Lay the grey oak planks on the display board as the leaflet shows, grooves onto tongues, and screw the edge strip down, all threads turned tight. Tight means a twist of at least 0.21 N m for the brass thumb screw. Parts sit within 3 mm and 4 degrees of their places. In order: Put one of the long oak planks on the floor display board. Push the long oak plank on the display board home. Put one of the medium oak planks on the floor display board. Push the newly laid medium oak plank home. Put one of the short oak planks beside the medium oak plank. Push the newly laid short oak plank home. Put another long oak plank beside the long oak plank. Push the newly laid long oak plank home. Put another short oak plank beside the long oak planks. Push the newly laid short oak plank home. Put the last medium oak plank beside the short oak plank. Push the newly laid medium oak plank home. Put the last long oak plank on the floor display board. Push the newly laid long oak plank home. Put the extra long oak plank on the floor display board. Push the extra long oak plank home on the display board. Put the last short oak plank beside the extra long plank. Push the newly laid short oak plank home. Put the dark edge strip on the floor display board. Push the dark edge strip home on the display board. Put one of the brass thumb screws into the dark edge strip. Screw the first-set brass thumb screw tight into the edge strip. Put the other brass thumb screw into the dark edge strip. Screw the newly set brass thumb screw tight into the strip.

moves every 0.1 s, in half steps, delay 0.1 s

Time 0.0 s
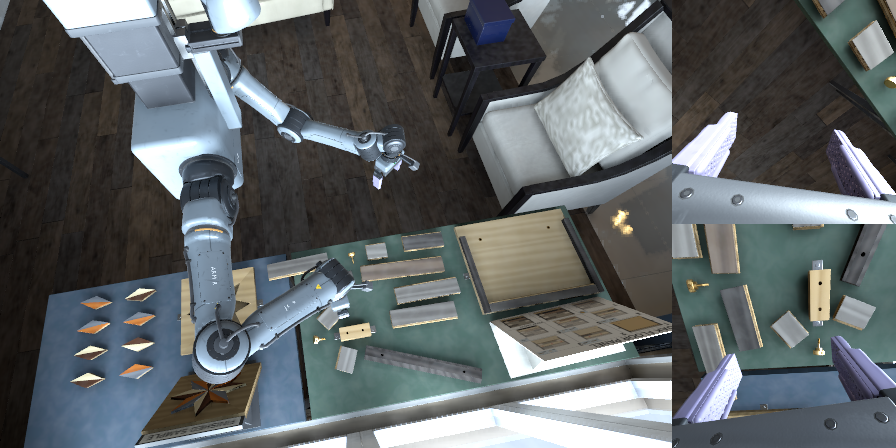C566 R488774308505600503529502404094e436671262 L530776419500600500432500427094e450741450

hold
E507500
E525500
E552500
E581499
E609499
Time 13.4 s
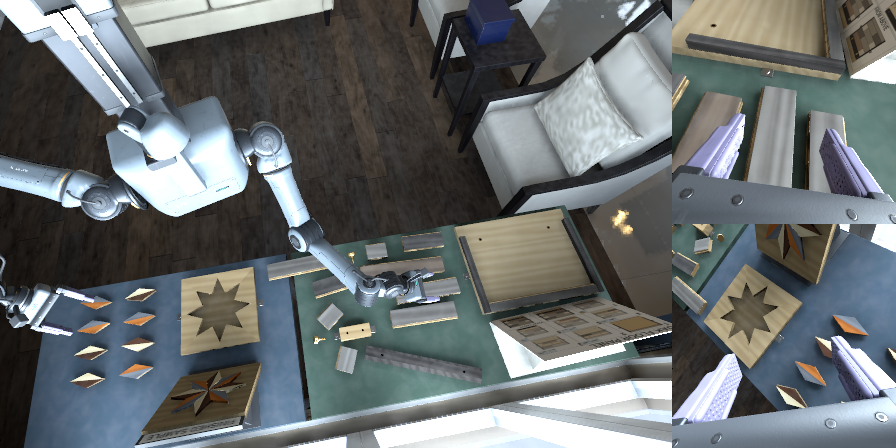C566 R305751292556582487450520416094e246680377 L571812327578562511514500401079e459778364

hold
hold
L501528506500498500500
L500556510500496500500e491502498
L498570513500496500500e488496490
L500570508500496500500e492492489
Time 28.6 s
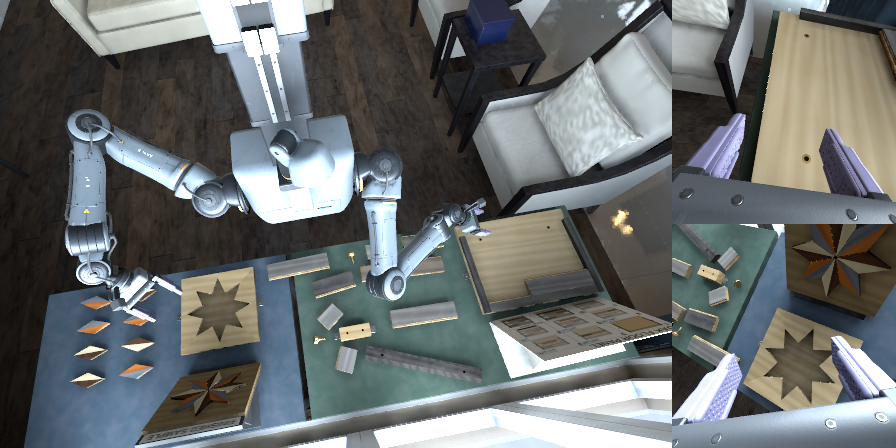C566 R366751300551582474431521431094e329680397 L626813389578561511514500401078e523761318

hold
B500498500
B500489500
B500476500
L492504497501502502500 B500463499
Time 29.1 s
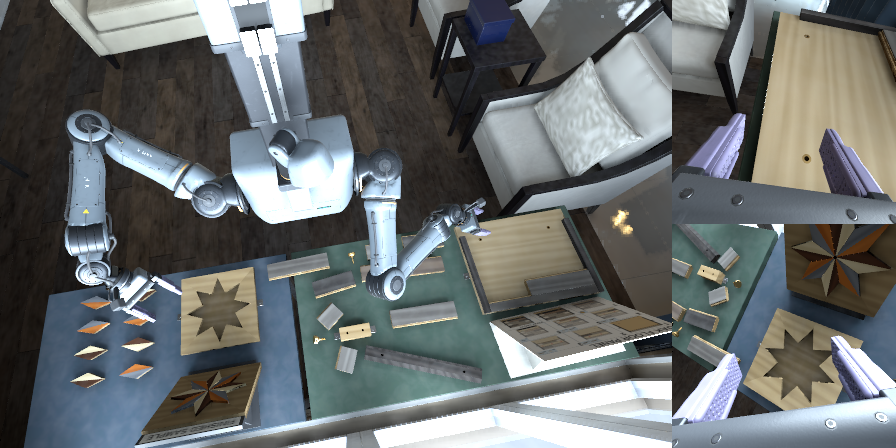C566 R363752299551582474431521431094e324680396 L624813389578561511514500401078e518761317

L490504498 B500453499
L496500500500500500500 B500445499
B500441499
B500441499
B500443499
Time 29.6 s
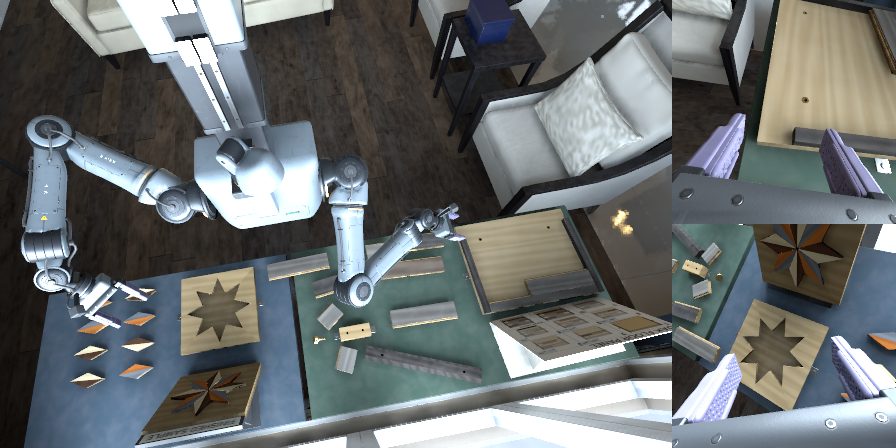C566 R334751294551582473431521431094e295680391 L594813383578562510513500401078e488761311

B500449499
B500458500
B500470500
B500483500
hold
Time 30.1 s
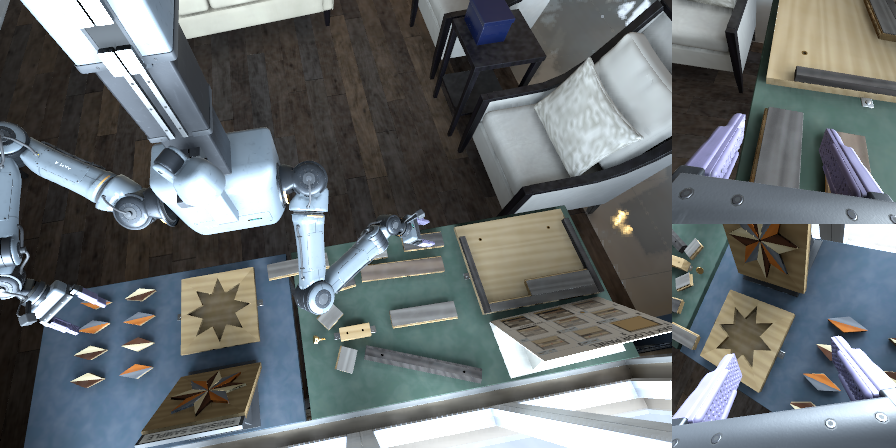C566 R310751290551582473431520431094e274680388 L570814378578562510513500401078e468761308

hold
hold
hold
hold
hold
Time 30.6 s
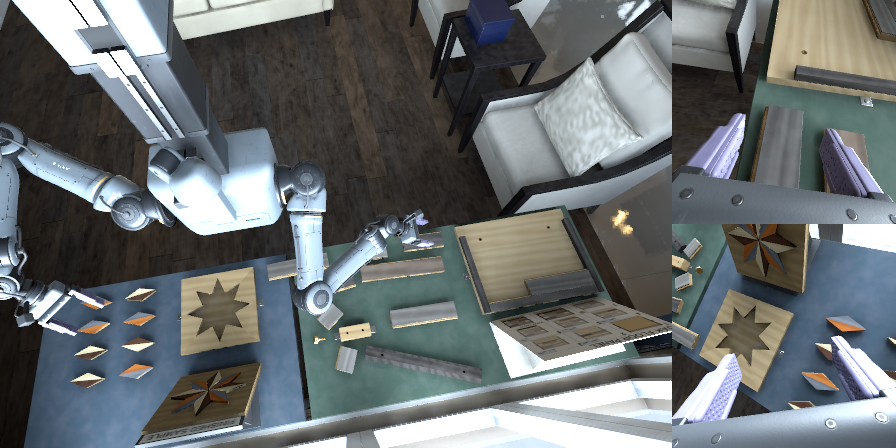C566 R310751290551582473431521431094e274680388 L571813379578562510513500401078e468761308

hold
L502526499
L504552498
L504564498
L504564498
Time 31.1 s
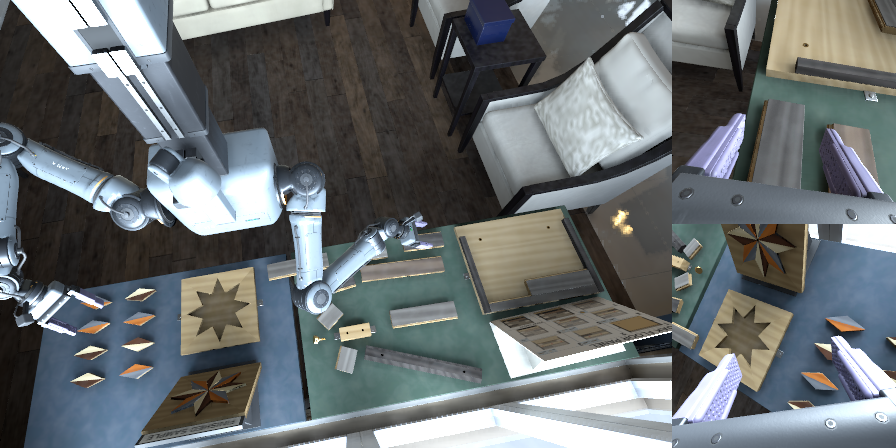C566 R310751290551582473431521431094e274680388 L572821378578562510513500401078e467765310

L502552499
L500534500
L498516501
hold
hold
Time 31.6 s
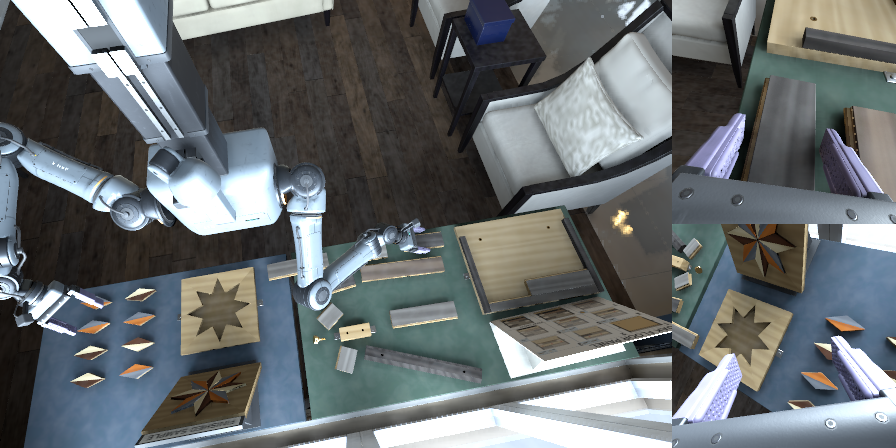C566 R310751290551582473431521431094e274680388 L572831378578561510513500401078e467769313

L500500500500500500460
L500500500500500500460
L500500500500500500460
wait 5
L500500500500500500460
L500500500500500500490
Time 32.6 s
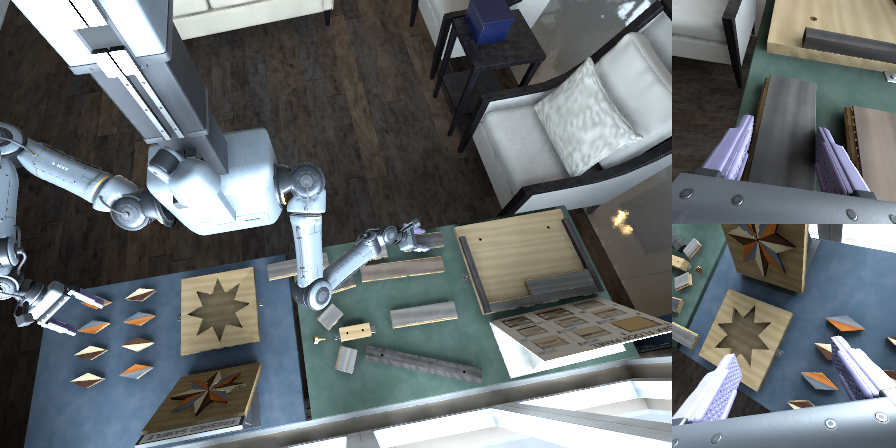C566 R310751290551582473431521431094e274680388 L572831378578561510513500401062e467769313

L500500500500500500490
L500500500500500500490
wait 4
L500476500
L504450498
L519436489
L535434481
L559450470500498500500
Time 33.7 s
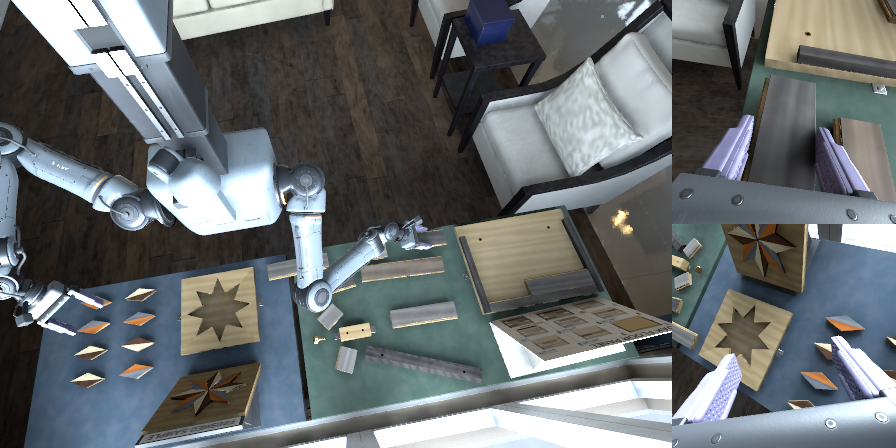C566 R310751290551582473431521431094e274680388 L574820377578561510513500401062e470763309

L577470461
L586486457500498500500
L588494456
L587498454500498500500
L587498454500498500500
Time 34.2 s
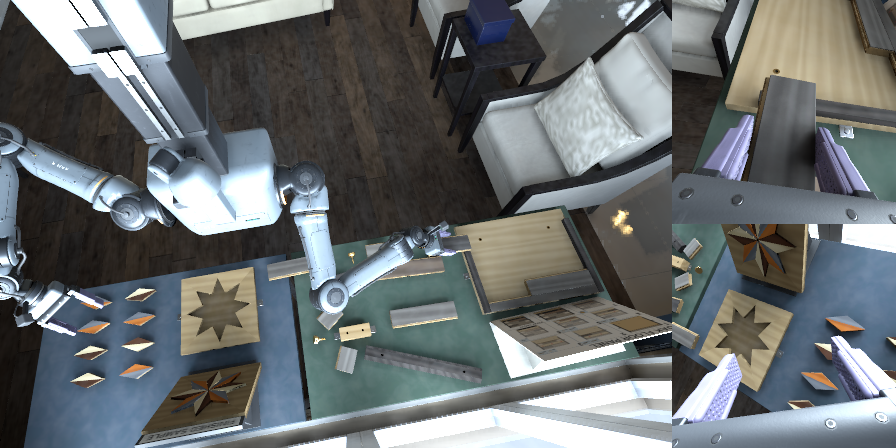C566 R310751290551582473431521431094e274680388 L597814366578562511514500401062e485757308

L587498454500498500500
L588498456
L588496456500498500500
L587496454
L587498454
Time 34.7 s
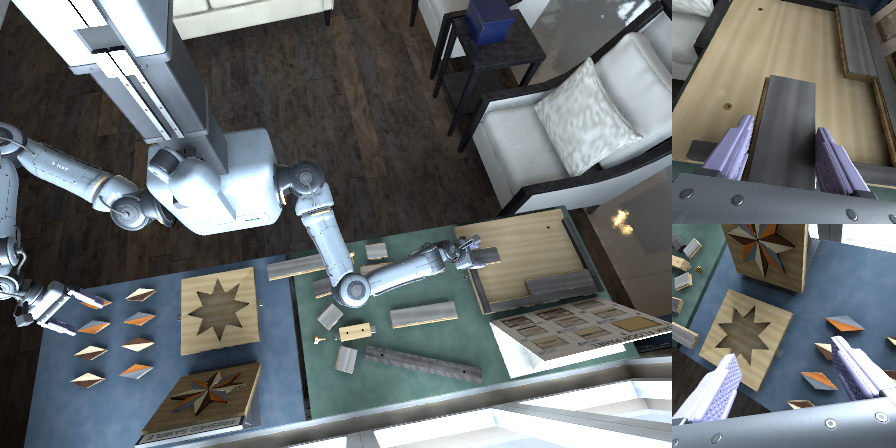C566 R310751290551582473431521431094e274680388 L621814353577562513517500401062e502753313

L585498455499498498500
L573498463
L555498472
L528498484
hold
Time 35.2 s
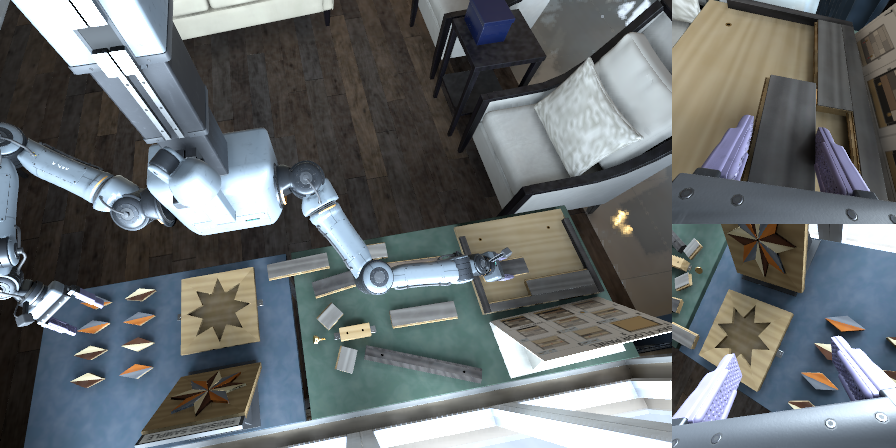C566 R310751290551582473431521431094e274680388 L641814344578562514518500402062e515751320

hold
hold
L501526497
L501550497
L498556501
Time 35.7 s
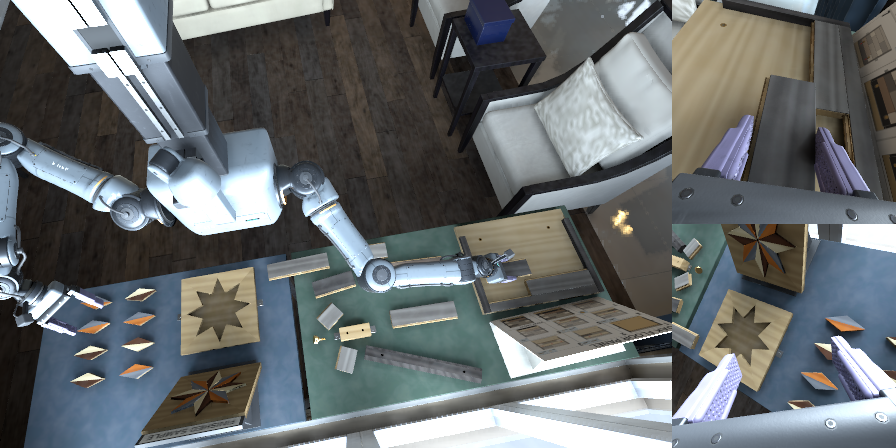C566 R310751290551582473431521431094e274680388 L641818343578562514517500402062e516753322

L496548502
L493530499
L490510494
L494502483
L500500476
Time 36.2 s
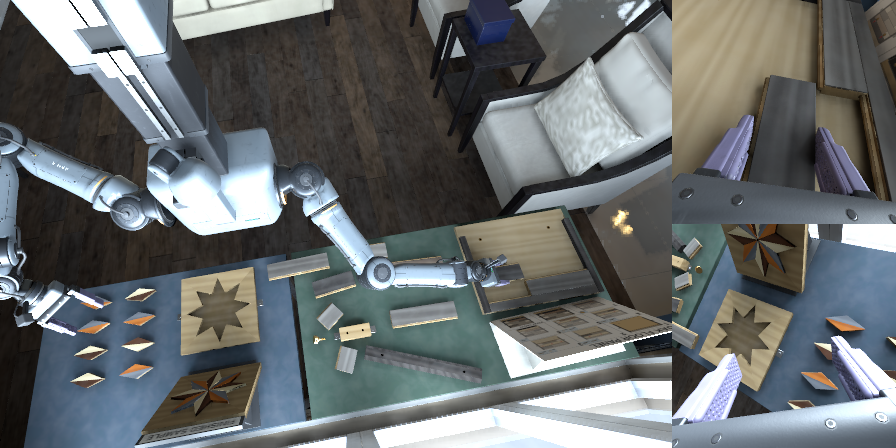C566 R310751290551582473431521431094e274680388 L640826342578561514518500402062e515757324

L500500482
hold
hold
L501500479
L505500460
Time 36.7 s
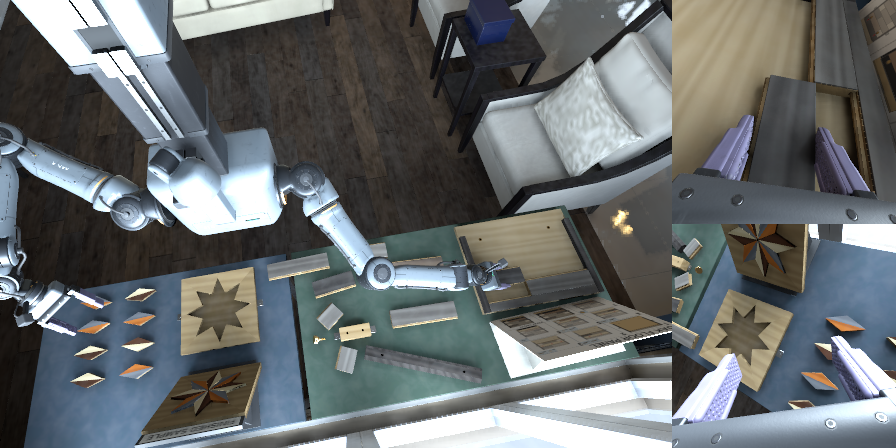C566 R310751290551582473431521431094e274680388 L640826339578561514518500402062e516756324

L505500460
L504500471500500500511
hold
L500500496
hold
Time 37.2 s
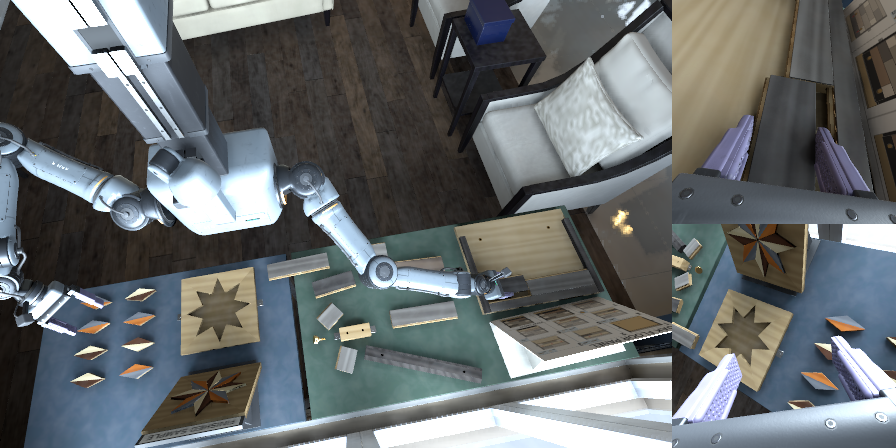C566 R310751290551582473431521431094e274680388 L641826332578561514518500402062e517755324

hold
hold
L501496502
L501478502
L500460504
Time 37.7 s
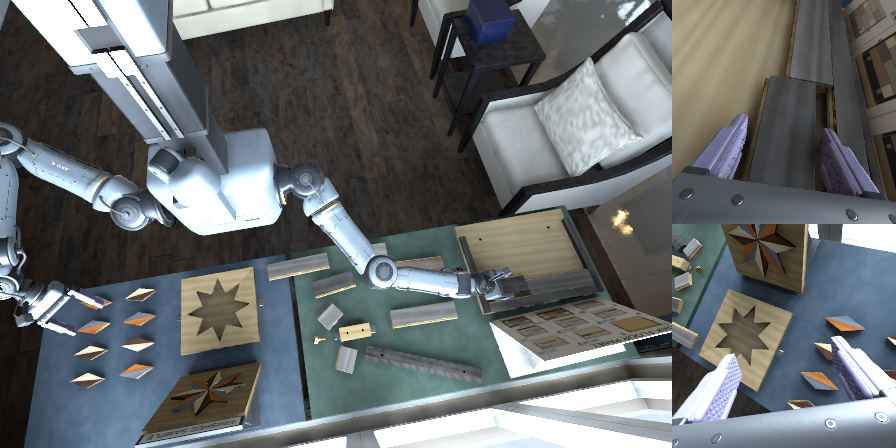C566 R310751290551582473431521431094e274680388 L641824332578561514518500402073e516754323

L494466525
L486484555
L480498583
L478504593
L484518565
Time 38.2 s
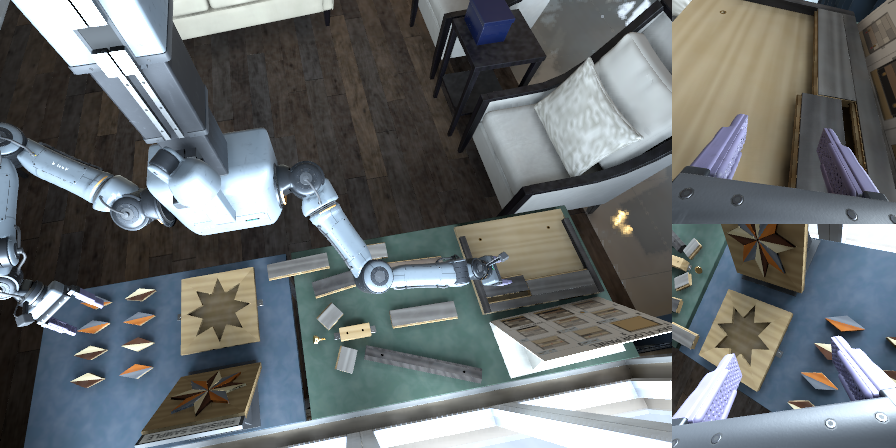C566 R310751290551582473431521431094e274680388 L637820348578561514518500402073e513754321

L493532528
L498530505
L500522496
L504512480
L507504468
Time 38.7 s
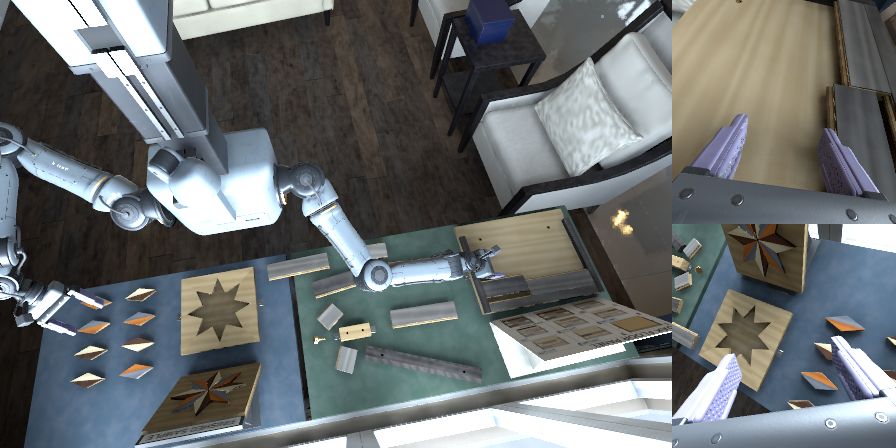C566 R310751290551582473431521431094e274680388 L637826350578561514518500402073e513758323

L507500468
L504500476
L503498488
L501498493
hold
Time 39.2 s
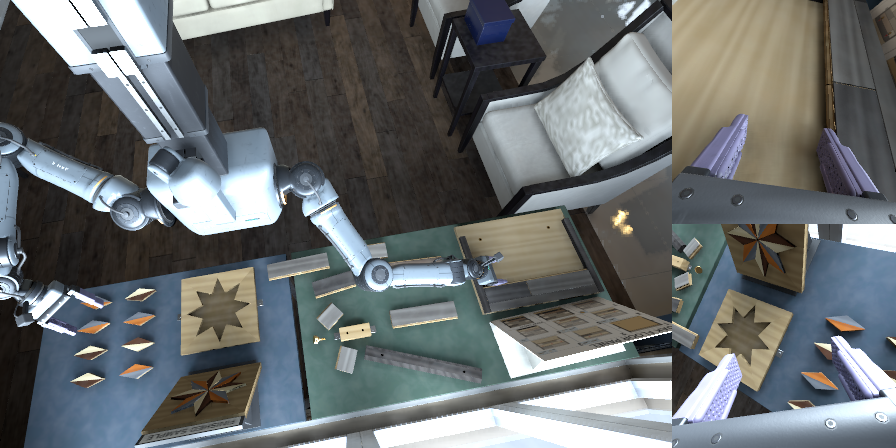C566 R310751291551582473431521431094e274680388 L638826345578561514518500402073e514757323

hold
L499496503
L497488512498500501497
L493458519
L487428524499496503500
L465422534499488507500
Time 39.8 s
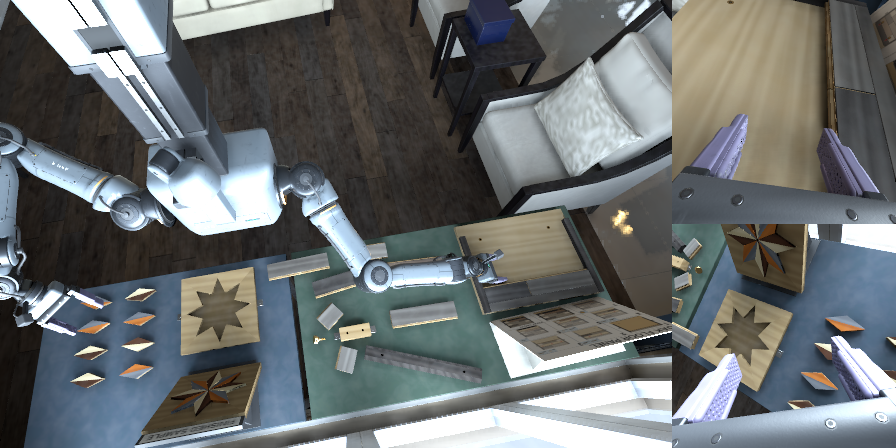C566 R310751290551582473431521431094e274680388 L636820348577562514518500402070e512752319

L443432547498482510500
L425450558497476512500
L415464563496472515500
L413468564494470516500
L413468564494470516500
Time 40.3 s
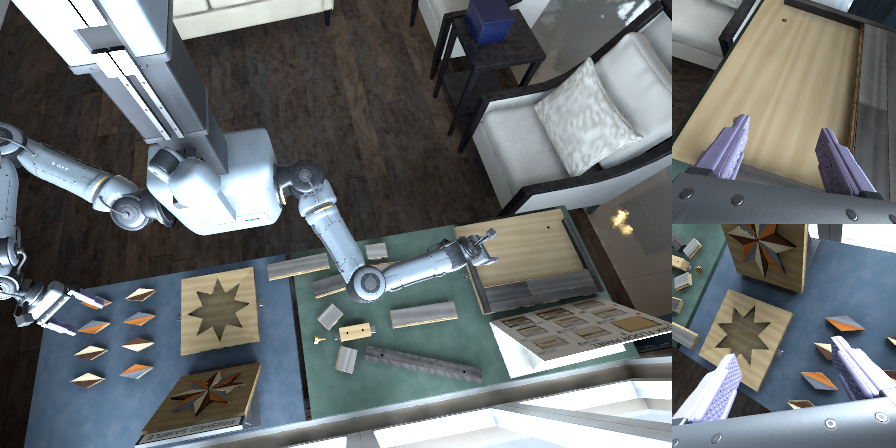C566 R310751290551582473431521431094e274680388 L618804362566570527538500407070e505740310

L411470564494470516500
L408470563492470515500
L410468563492470515500
L413470559492470515500
L427474550492474511500
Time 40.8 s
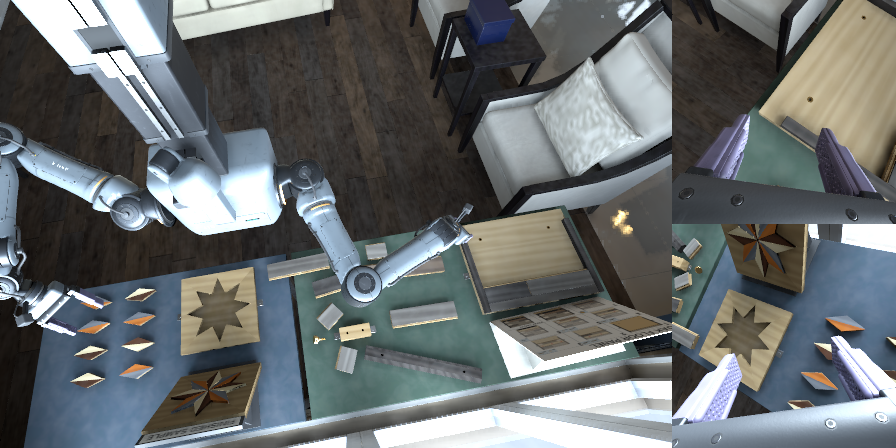C566 R310751290551582473431521431094e274680388 L593795379547580537562500422070e504727307

L441480539493480508500
L466490523496488506500
hold
hold
hold
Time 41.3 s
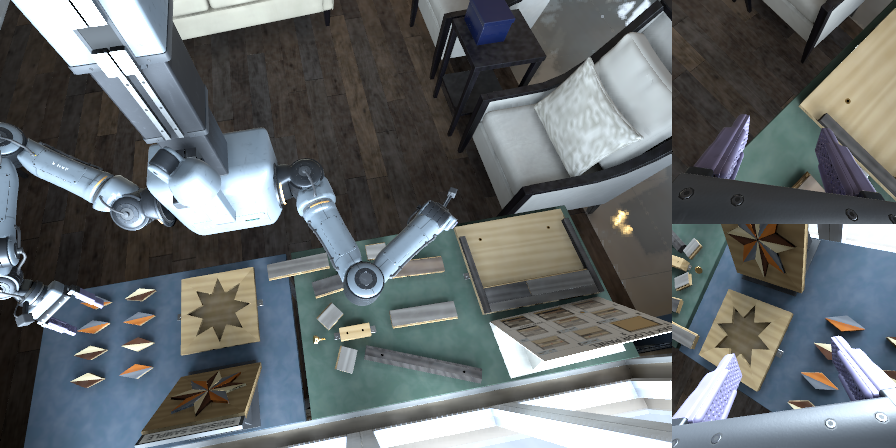C566 R310751290551582473431521431094e274680388 L583791386538584538571500430070e505723307

B500500499
B498498489
B495495472
B493492456
B491490447
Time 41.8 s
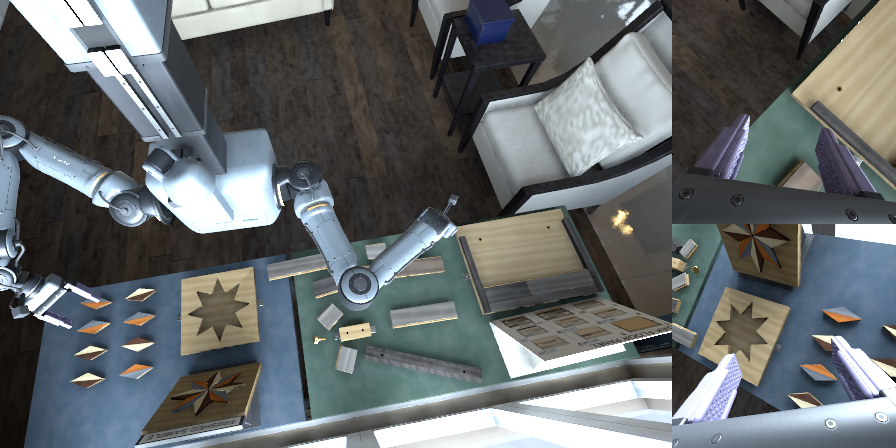C566 R301751299549582469425521437094e273680399 L581791374541584535566500424070e496723301

B491490447
B493491457
B495495474
B498498488
B498497485
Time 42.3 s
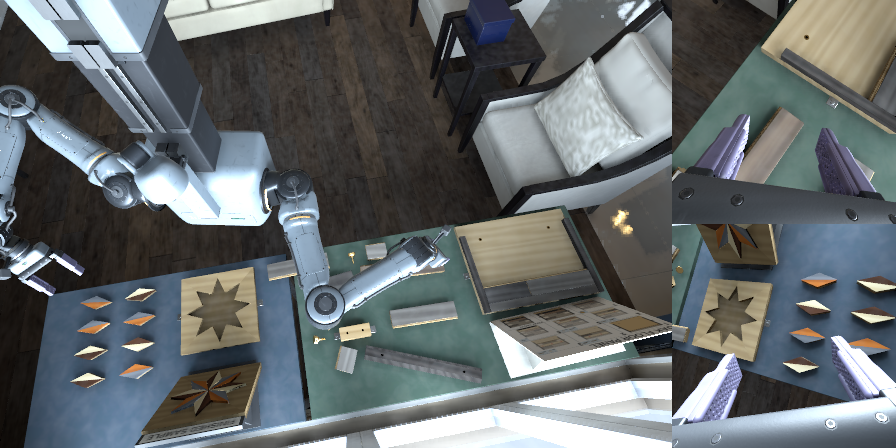C566 R286751317544582463417521447094e272680420 L573792352545584530555500416070e480723292

B496493468
B494490452
B494488446
B494488449
B495491461
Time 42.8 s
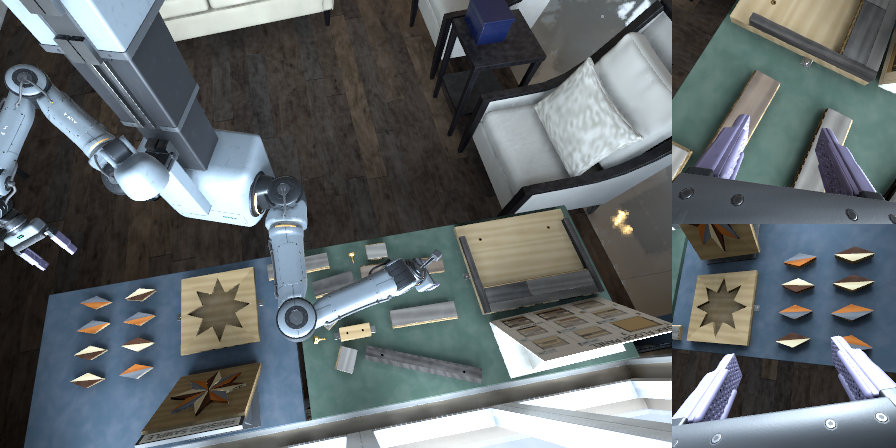C566 R271751340537582456410520462094e275680444 L560792326550584521540500408070e458723282

B497496479
L504498501 B499498488
B499495480
B497491463
B496487450
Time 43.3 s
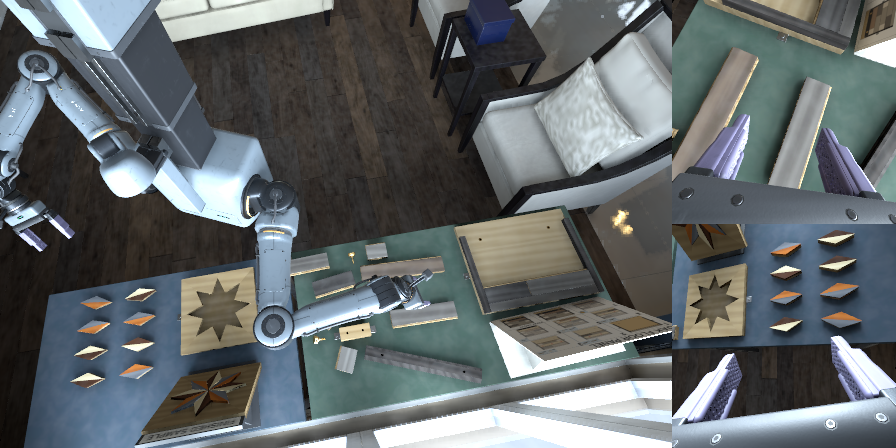C566 R265751354533582453407521471094e278680457 L551791312552584516531500405070e445723279

B496486446
B496488452
B497492467
B499496485
B500497488
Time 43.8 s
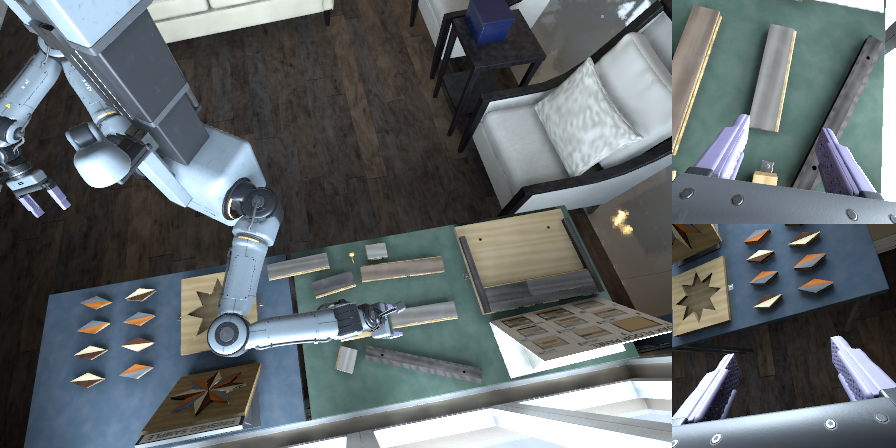C566 R255751377525582448403521485094e284680476 L532792293554584509516500401070e422723275

B500494474
B499489456
B499486446
B499487447
B499489457
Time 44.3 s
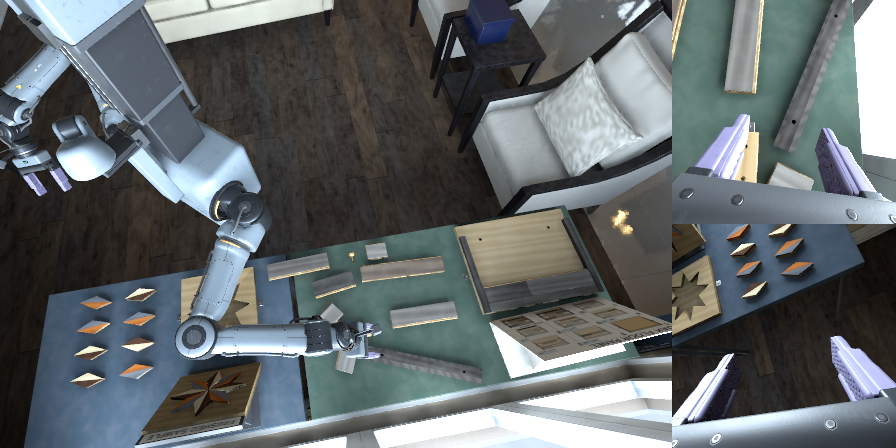C566 R249751400517582445402520501094e293680494 L509792274554584500500500400070e398723274

B499493474
B500497488
B500497484
B501493468
B502488452
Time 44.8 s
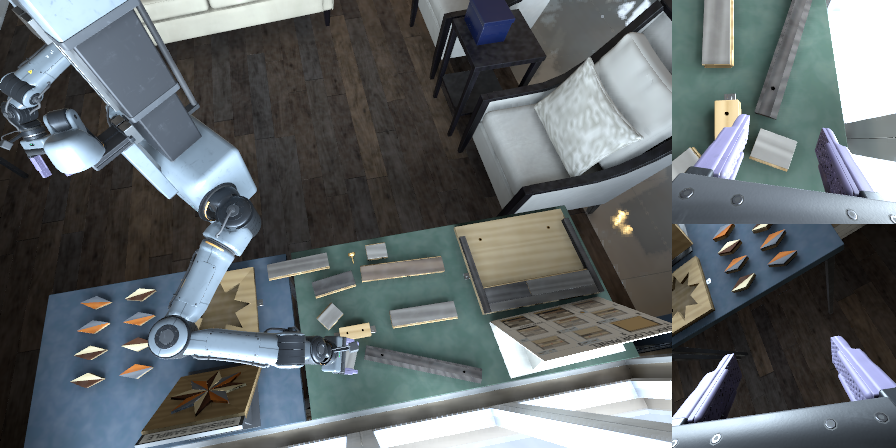C566 R248751414512582443403521510094e300680504 L495791263554584495491500400070e383723274

B502486446
B501487449
B501490461
B501495478
hold
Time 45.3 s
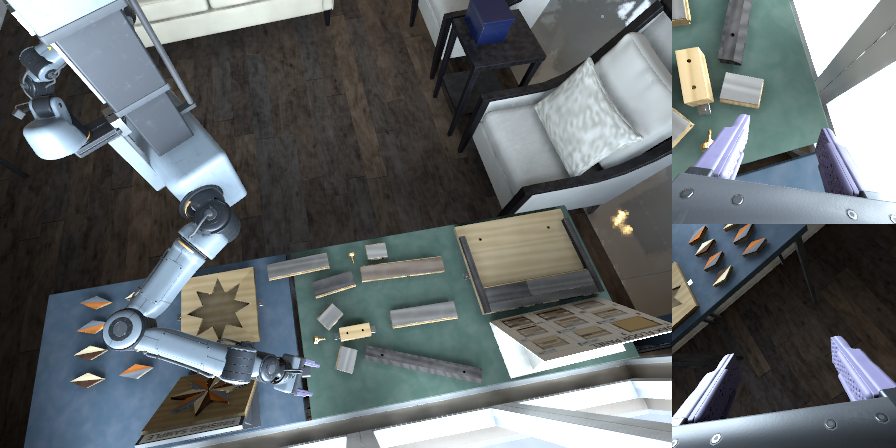C566 R246751440502582442406520526094e313680519 L465792250552584486475500403070e358723279

hold
hold
hold
hold
hold
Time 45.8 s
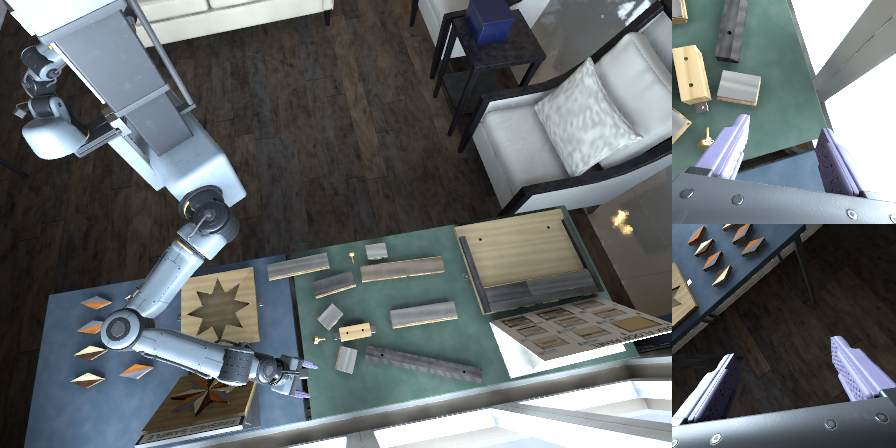C566 R247751439502582442406521526094e313680519 L466792250552584486475500403070e358723278

hold
L502500500
L510498501498498498500
L522494504496494496500e511484491
L536490507496488496500e519466485
L549486510494484494500e531460482
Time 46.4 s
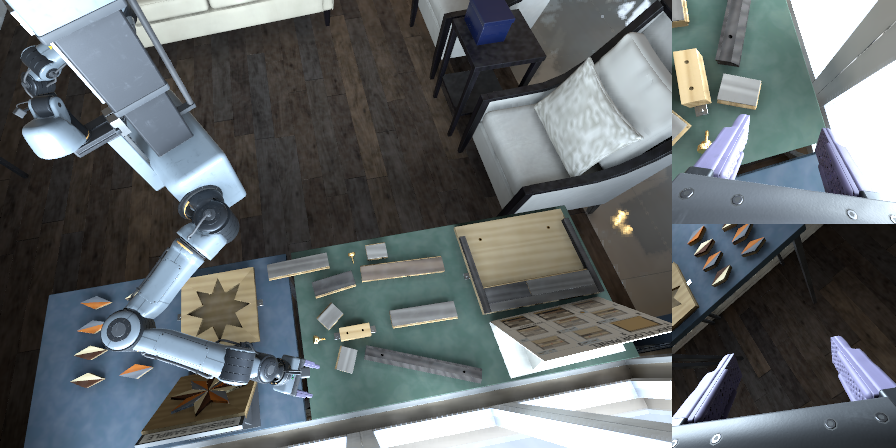C566 R247751439502582443406521526094e313680519 L469791251554583487478499402070e361719277

L561486517493482491500e538456481
L568490525493478489500e550450480
L574490534493472489500e556444480
L573498544493470489500e564440483
L570506554493468487500e575442486
